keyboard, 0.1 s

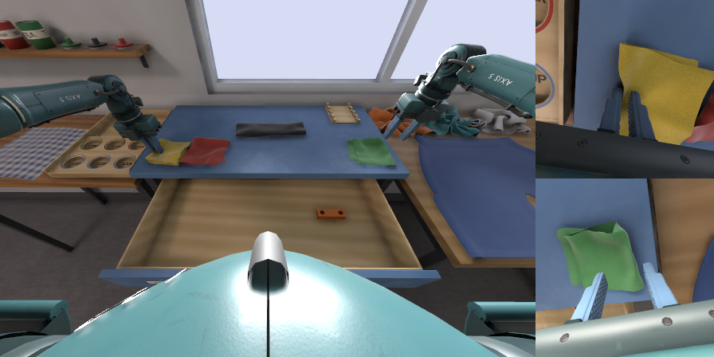R 405 334 475, -11 99 8, 99 11 1, 47. L -381 397 481, 11 99 6, 99 -11 -3, 11. Base. Head 0 49. Camera 1212, 0 75 66, 100 0 0

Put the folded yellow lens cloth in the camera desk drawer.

L> d2 f1 x5
